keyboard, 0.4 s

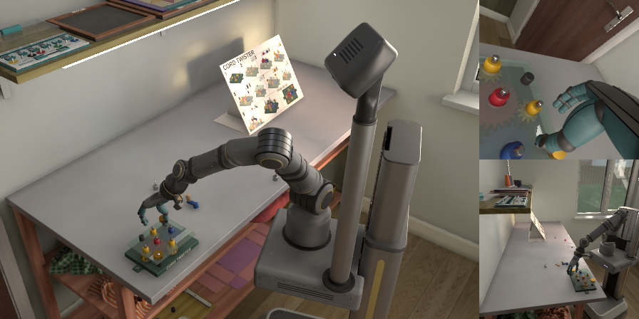R -255 1048 1190, 0 100 0, -99 0 12, 46, tips 15 9 104, 20 67 105, 6 68 106. Base. Camera 1110, 0 57 82, 100 0 0

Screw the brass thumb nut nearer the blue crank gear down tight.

> d13 w16 x2 thumb -1 0 0
